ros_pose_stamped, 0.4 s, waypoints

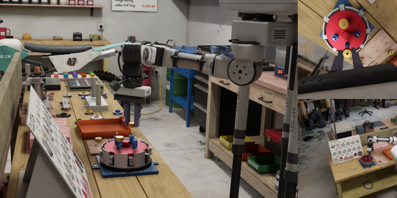R 690 8 140, 0 0 -100, 63 -78 0, 23. Base. Camera 1221 1221 511, -43 -88 -22, -90 43 2
pose: {position: {x: 0.6897, y: 0.0082, z: 0.1399}, orientation: {x: -0.943, y: -0.332, z: 0.000, w: 0.001}}
gripper: {position: 0.0230}
base: {forward: 0.0000, left: 0.0000, turn_left: 0.000}

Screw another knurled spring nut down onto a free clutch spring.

pose: {position: {x: 0.6896, y: 0.0087, z: 0.1339}, orientation: {x: -0.933, y: -0.359, z: -0.001, w: 0.001}}
gripper: {position: 0.0002}
base: {forward: -0.0002, left: -0.0001, turn_left: 0.000}
